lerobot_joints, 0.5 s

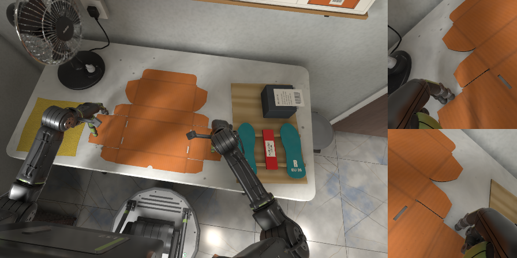R joints 14 42 -36 105 24 -67 40, 439 -240 20, -14 2 -99, 99 0 -14, 63, tips 15 -5 124, 14 101 124, 6 44 75, -10 40 66, -22 39 60. L joints 4 17 -10 105 12 -78 14, 438 226 23, -15 0 -99, -99 1 15, 90, tips 15 5 125, 24 -99 126, 6 -101 125, -10 -40 66, -22 -39 60. Torso joints 455. Base. Camera 173 -187 809, 35 4 -94, 14 -99 1
{"right_j1.pos": 14.5, "right_j2.pos": 41.6, "right_j3.pos": -36.1, "right_j4.pos": 104.5, "right_j5.pos": 24.3, "right_j6.pos": -67.0, "right_j7.pos": 40.1, "right_grip.pos": 65, "right_thumb_x.pos": 15.3, "right_thumb_y.pos": -5.3, "right_thumb_z.pos": 124.1, "right_index_x.pos": 14.1, "right_index_y.pos": 101.2, "right_index_z.pos": 124.3, "right_middle_x.pos": 6.4, "right_middle_y.pos": 43.9, "right_middle_z.pos": 74.5, "right_ring_x.pos": -10.1, "right_ring_y.pos": 40.3, "right_ring_z.pos": 66.2, "right_little_x.pos": -21.6, "right_little_y.pos": 39.2, "right_little_z.pos": 59.8, "left_j1.pos": 4.2, "left_j2.pos": 17.1, "left_j3.pos": -10.1, "left_j4.pos": 105.1, "left_j5.pos": 11.9, "left_j6.pos": -77.6, "left_j7.pos": 13.5, "left_grip.pos": 93, "left_thumb_x.pos": 15.1, "left_thumb_y.pos": 4.7, "left_thumb_z.pos": 124.6, "left_index_x.pos": 23.8, "left_index_y.pos": -98.6, "left_index_z.pos": 125.7, "left_middle_x.pos": 6.2, "left_middle_y.pos": -101.1, "left_middle_z.pos": 125.3, "left_ring_x.pos": -10.0, "left_ring_y.pos": -40.4, "left_ring_z.pos": 66.4, "left_little_x.pos": -21.6, "left_little_y.pos": -39.3, "left_little_z.pos": 60.0, "t1.pos": 455.2, "forward.pos": 0.0, "left.pos": 0.0, "turn_left.pos": 0.0}

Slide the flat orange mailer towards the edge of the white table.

{"right_j1.pos": 2.8, "right_j2.pos": 47.4, "right_j3.pos": -34.3, "right_j4.pos": 116.6, "right_j5.pos": 19.7, "right_j6.pos": -67.2, "right_j7.pos": 46.7, "right_grip.pos": 63, "right_thumb_x.pos": 15.2, "right_thumb_y.pos": -4.9, "right_thumb_z.pos": 124.6, "right_index_x.pos": 15.7, "right_index_y.pos": 96.7, "right_index_z.pos": 126.4, "right_middle_x.pos": 6.4, "right_middle_y.pos": 43.9, "right_middle_z.pos": 74.5, "right_ring_x.pos": -10.2, "right_ring_y.pos": 40.7, "right_ring_z.pos": 66.2, "right_little_x.pos": -21.4, "right_little_y.pos": 39.0, "right_little_z.pos": 60.0, "left_j1.pos": -8.4, "left_j2.pos": 19.1, "left_j3.pos": -8.3, "left_j4.pos": 117.4, "left_j5.pos": 11.0, "left_j6.pos": -77.7, "left_j7.pos": 15.6, "left_grip.pos": 92, "left_thumb_x.pos": 15.2, "left_thumb_y.pos": 4.9, "left_thumb_z.pos": 124.6, "left_index_x.pos": 23.7, "left_index_y.pos": -98.2, "left_index_z.pos": 125.9, "left_middle_x.pos": 6.2, "left_middle_y.pos": -99.1, "left_middle_z.pos": 125.3, "left_ring_x.pos": -10.0, "left_ring_y.pos": -40.4, "left_ring_z.pos": 66.5, "left_little_x.pos": -21.1, "left_little_y.pos": -39.2, "left_little_z.pos": 59.3, "t1.pos": 455.0, "forward.pos": -0.1, "left.pos": -0.1, "turn_left.pos": 0.0}
